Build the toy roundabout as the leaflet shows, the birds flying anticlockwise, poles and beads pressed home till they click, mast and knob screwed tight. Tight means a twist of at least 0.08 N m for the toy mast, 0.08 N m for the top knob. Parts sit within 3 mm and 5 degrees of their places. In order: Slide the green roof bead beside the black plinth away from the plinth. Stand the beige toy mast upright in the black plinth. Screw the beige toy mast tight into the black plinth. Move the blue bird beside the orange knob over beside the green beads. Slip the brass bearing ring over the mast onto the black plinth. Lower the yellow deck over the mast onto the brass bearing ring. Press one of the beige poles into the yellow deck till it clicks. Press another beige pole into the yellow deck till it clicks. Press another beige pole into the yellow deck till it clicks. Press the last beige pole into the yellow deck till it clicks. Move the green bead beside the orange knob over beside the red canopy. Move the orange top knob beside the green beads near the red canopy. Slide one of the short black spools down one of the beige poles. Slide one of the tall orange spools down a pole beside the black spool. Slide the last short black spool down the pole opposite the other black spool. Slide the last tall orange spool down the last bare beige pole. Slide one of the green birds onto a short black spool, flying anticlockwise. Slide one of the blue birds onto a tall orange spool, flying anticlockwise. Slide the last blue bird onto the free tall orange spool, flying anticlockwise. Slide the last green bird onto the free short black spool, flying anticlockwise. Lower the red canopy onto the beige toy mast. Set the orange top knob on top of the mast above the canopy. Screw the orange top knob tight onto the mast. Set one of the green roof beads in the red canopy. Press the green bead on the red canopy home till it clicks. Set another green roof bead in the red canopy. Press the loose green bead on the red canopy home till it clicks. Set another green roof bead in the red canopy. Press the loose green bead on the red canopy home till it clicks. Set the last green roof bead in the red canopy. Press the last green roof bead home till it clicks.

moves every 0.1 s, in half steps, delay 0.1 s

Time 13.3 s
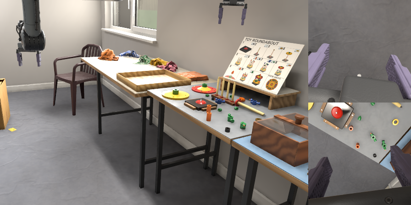C519 R595512590500600500595500469094e535411622 L326584643500600500600500506094e369535564

R500540500e500540500 L500540500e500540500
R500540500e498540501 L500538500e500540500
R500538500e498540501 L500538500e500540500
R500540500e500540500 L500542500e500540500
R500540500e500540500 L500540500e500540500
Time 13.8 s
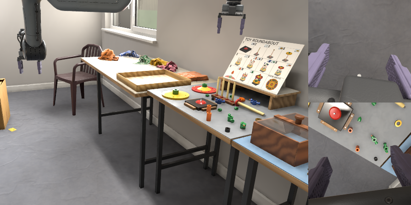C519 R595525590500600500595500469094e535425622 L326596643500600500600500506094e369548564

R500540500e500540500 L500538500e500540500
R500538500e498538501 L500538500e500540500
R500540500e500540500 L500542500e500540500
R500540500e500540500 L500540500e500540500
R500538500e500540500 L500538500e500540500
